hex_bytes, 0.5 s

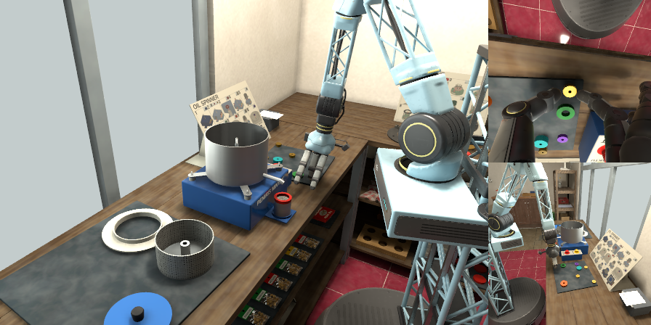R 277 713 1284, -10 99 -1, -45 -5 -89, 28, tips 0 -28 175, 30 122 159, 0 23 177, -30 122 159. Base. Camera 755, 1 46 89, 100 -1 0

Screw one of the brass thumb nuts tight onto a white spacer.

8097FA86C800800800F1A80085B80180080D7FE800799800800800800800800800
